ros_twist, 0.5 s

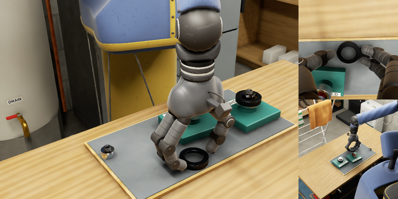R 750 -73 28, 0 1 -100, 26 -96 -1, 60, tips 0 -41 167, 15 40 168, -15 41 169. Camera 1312 -288 494, -85 19 -49, 23 97 -3

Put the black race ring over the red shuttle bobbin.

twist: {linear: {x: 0.001, y: 0.003, z: -0.014}, angular: {x: 0.00, y: 0.00, z: 0.00}}
gripper: {position: 0.054}
thumb: {thumb_x: 0.000, thumb_y: 0.005, thumb_z: 0.001}
index: {index_x: 0.000, index_y: -0.007, index_z: -0.003}
middle: {middle_x: 0.000, middle_y: -0.008, middle_z: -0.006}
